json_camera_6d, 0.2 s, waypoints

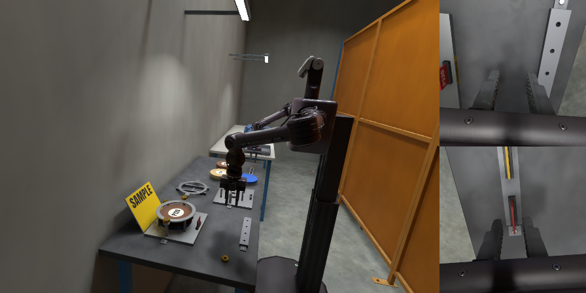R 268 116 1779, -7 96 26, -98 -12 18, 25. L 53 251 993, -7 96 26, 98 12 -18, 34. Base. Camera 624, 7 -96 -25
{"right": {"position": [0.268, 0.116, 1.779], "rotation": [-0.208, 0.240, -0.948, -0.975, -0.124, 0.182], "gripper": 0.025}, "left": {"position": [0.053, 0.251, 0.993], "rotation": [0.207, -0.239, 0.949, 0.976, 0.118, -0.184], "gripper": 0.034}, "base": [0.000, 0.000, 0.000]}

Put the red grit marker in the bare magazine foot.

{"right": {"position": [0.267, 0.130, 1.787], "rotation": [-0.208, 0.240, -0.948, -0.975, -0.123, 0.183], "gripper": 0.025}, "left": {"position": [0.053, 0.251, 0.993], "rotation": [0.207, -0.241, 0.948, 0.976, 0.118, -0.183], "gripper": 0.034}, "base": [0.000, 0.000, 0.000]}
